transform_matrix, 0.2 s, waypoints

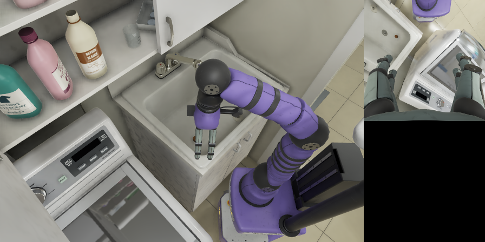R 342 -22 707, 0 0 -100, 0 100 0, 126, tips 18 -74 147, 18 74 147, -18 74 147, -18 -74 147. Camera 397 338 1353, 2 -53 -85, -100 -4 0
matrix: -1.000 0.000 0.000 0.342 0.000 1.000 0.000 -0.022 0.000 0.000 -1.000 0.707; gripper: 0.126; thumb: 0.018 -0.074 0.147; index: 0.018 0.074 0.147; middle: -0.018 0.074 0.147; ring: -0.018 -0.074 0.147

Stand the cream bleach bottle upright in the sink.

matrix: -1.000 0.000 0.000 0.342 0.000 1.000 0.000 -0.022 0.000 0.000 -1.000 0.726
